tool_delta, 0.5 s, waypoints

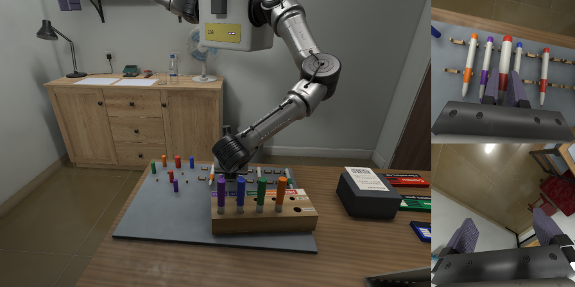R -533 -26 1027, 0 100 0, 71 0 -71, 94. L 49 434 646, 7 74 67, 100 -1 -10, 17. Camera 1279, 0 47 88, 100 0 0

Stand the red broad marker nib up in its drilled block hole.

R500500500 L511552418500432494497
